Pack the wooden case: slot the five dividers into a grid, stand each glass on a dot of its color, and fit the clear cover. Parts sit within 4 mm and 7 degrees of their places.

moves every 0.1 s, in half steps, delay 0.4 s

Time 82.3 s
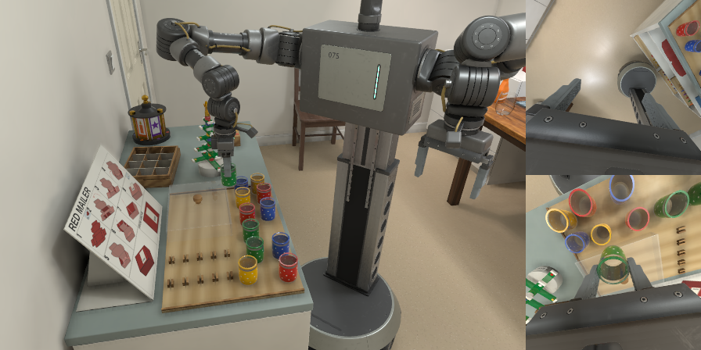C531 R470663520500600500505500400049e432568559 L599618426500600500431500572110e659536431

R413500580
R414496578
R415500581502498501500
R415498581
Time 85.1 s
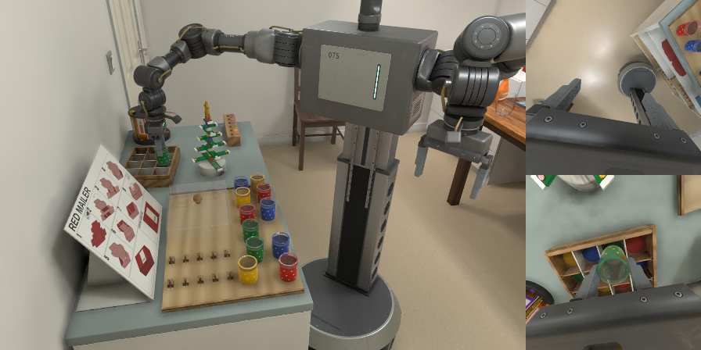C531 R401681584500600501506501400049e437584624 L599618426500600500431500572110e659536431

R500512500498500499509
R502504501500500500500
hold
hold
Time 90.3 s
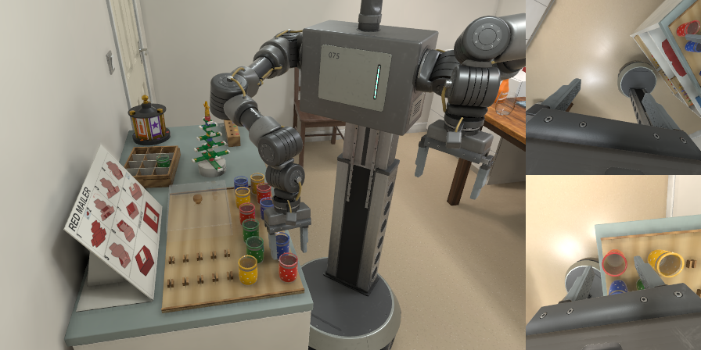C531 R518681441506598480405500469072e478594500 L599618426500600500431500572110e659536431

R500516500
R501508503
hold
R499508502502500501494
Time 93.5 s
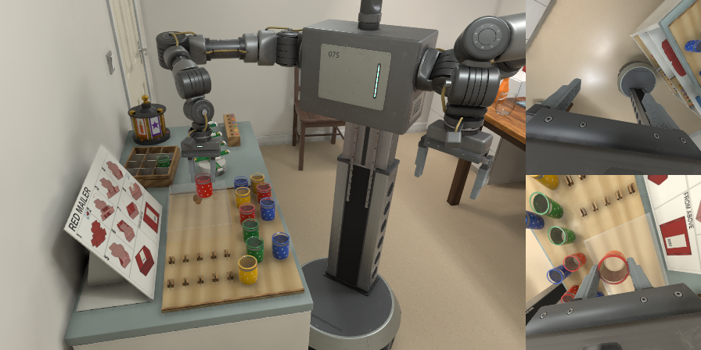C531 R453662503500598479400500499049e429579568 L599618426500600500431500572110e659536431

R413498585502512501500
R413500585500512500500
R412500586500512500500
R413500585499512502500
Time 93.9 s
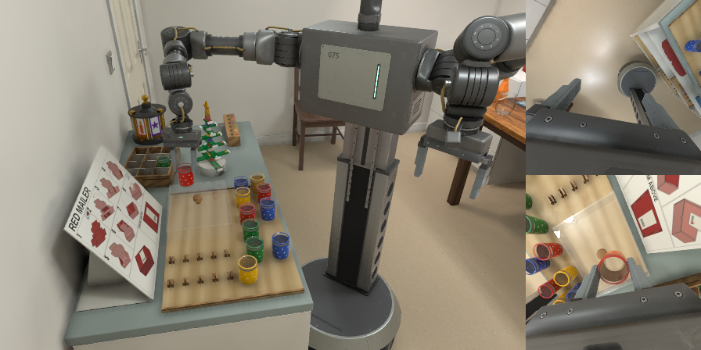C531 R436662520499598479400500507049e428579590 L599618426500600500431500572110e659536431

R413498585501512503500
R414498583502512501500
R414498583500512500500
R412500586500512500500
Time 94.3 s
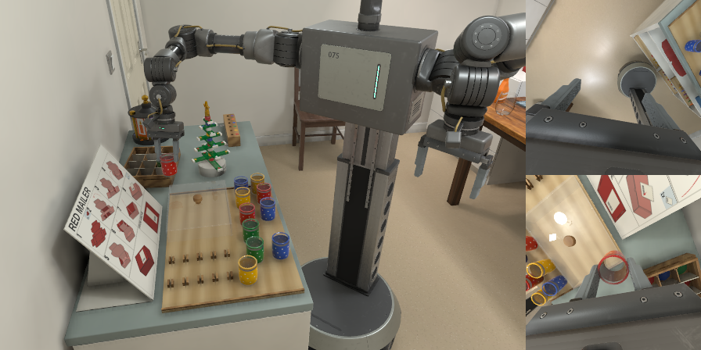C531 R418662537497598479401501515049e431581607 L599618426500600500431500572110e659536431

R412500586500512500500
R414500583502512501500
R412500582501512503500
R412502582501512503500
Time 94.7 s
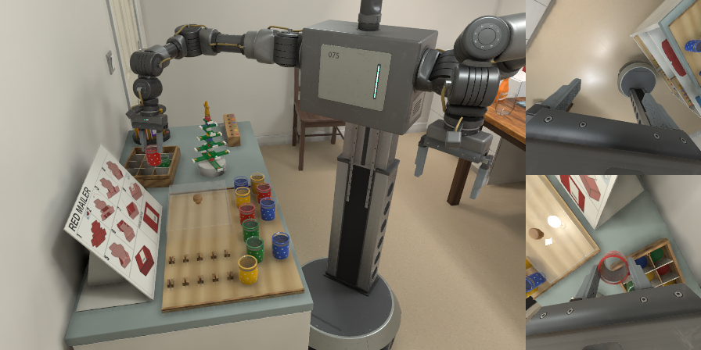C531 R401662553496598479403501523049e434582617 L599618426500600500431500572110e659536431

R419514577502512501500e490498476
R433530564502510501500e487504466
R456536540
R479534518
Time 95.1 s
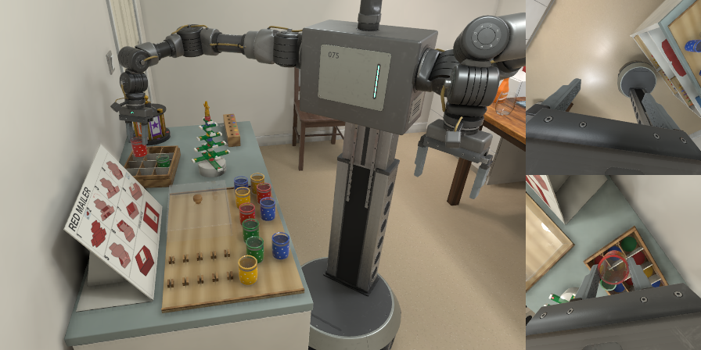C531 R383662570494598480405500531049e435583620 L599618426500600500431500572110e659536431

R494522503
hold
hold
hold
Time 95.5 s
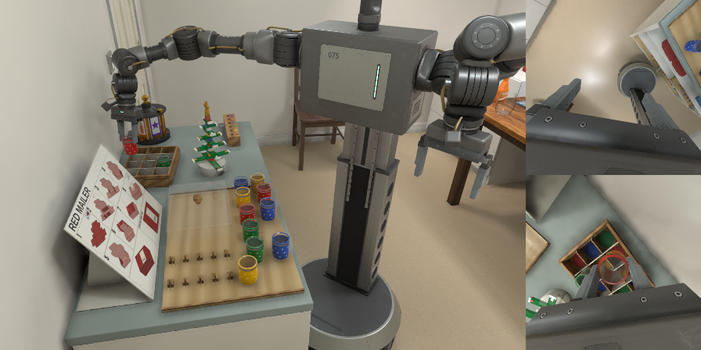C531 R371668581493598481407500536049e433583615 L598618426500600500431500572110e659536431

hold
R500510500
R502522501
R502536501498502499500
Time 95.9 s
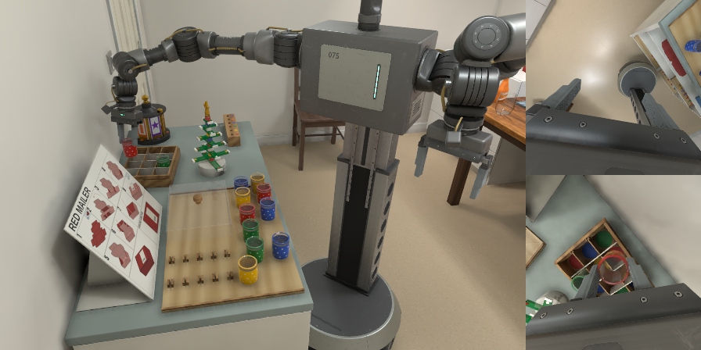C531 R371669582492598481407500536049e433585613 L599618426500600500431500572110e659536431

R502546501
R502552501
R500554500
R500550500
R500542500
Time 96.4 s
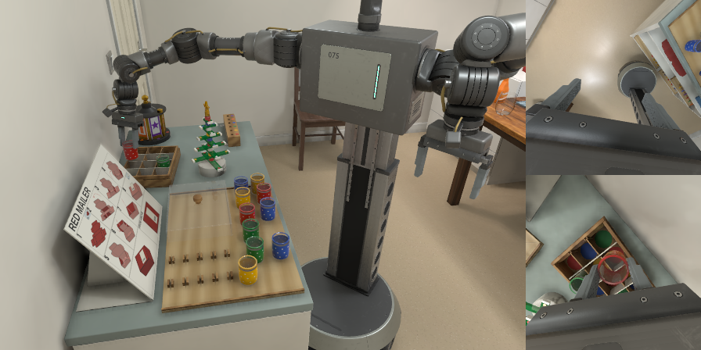C531 R371673582493598481407500536049e433586613 L599618426500600500431500572110e659536431

R500532500
R500522500499500502510
R500512500
hold
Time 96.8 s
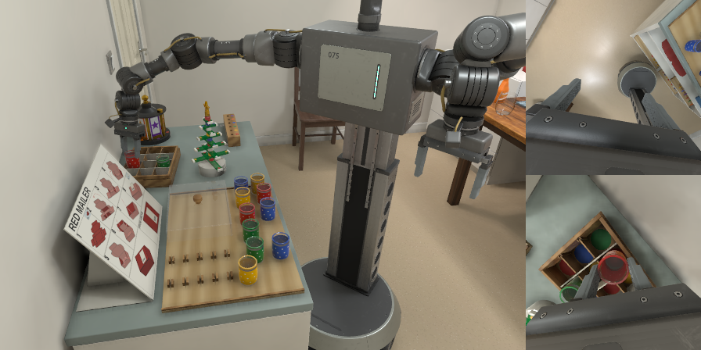C531 R371684582493598480407501537049e432591610 L599618426500600500431500572110e659536431

hold
hold
hold
hold
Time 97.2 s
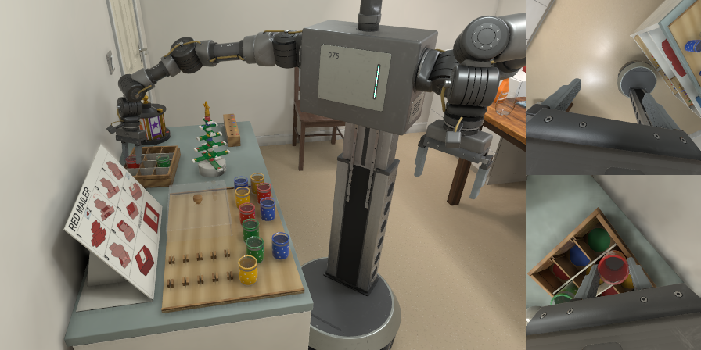C531 R371689582492598480407500537049e432593609 L599618426500600500431500572110e659536431

R502486501
R503468499
R512440491503500499500
R526424473503498499514
R551438448503496499500
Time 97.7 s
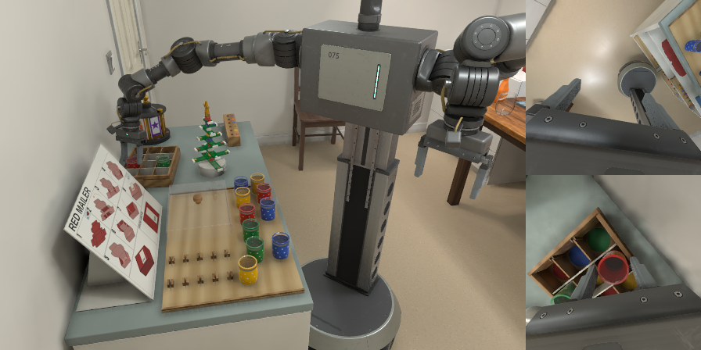C531 R371689582492598480407500537059e432593609 L599618426500600500431500572110e659536431

R572464427503494499500
R583486415504494497500
R585496412504494497500e497490494
R586500410504494497500
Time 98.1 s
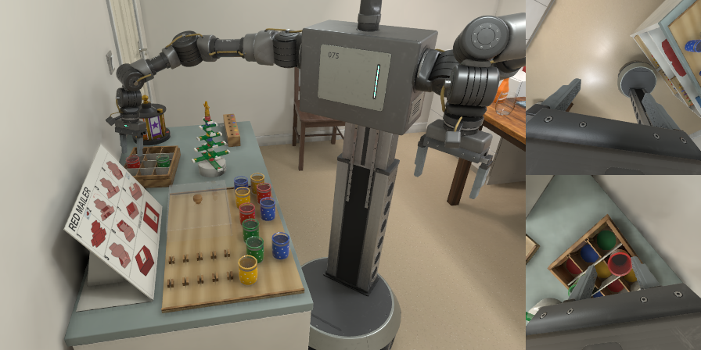C531 R374678578492598481407500536070e433588613 L598618426500600500431500572110e659536431

R587500411504492497500
R587500411504492497500
R585500415504494497500
R585500412504494497500e482498440
